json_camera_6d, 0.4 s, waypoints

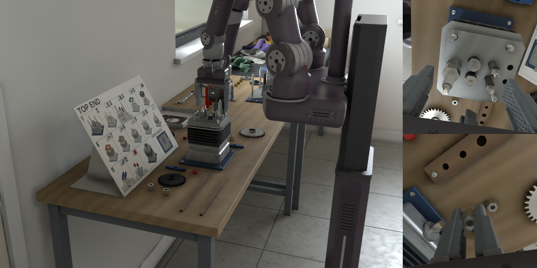R 72 -62 1800, -1 93 36, 68 -26 69, 16. L 39 -104 1611, 1 93 37, -94 -12 32, 90. Base. Camera 694, 0 -93 -36
{"right": {"position": [0.072, -0.062, 1.800], "rotation": [-0.736, -0.256, 0.626, 0.676, -0.260, 0.689], "gripper": 0.016}, "left": {"position": [0.039, -0.104, 1.611], "rotation": [-0.344, 0.346, -0.873, -0.939, -0.120, 0.323], "gripper": 0.090}, "base": [0.000, 0.000, 0.000]}

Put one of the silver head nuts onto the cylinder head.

{"right": {"position": [0.085, -0.124, 1.726], "rotation": [-0.952, -0.112, 0.284, 0.305, -0.341, 0.889], "gripper": 0.000}, "left": {"position": [0.023, -0.144, 1.560], "rotation": [-0.344, 0.344, -0.873, -0.939, -0.118, 0.324], "gripper": 0.090}, "base": [0.000, 0.000, 0.000]}
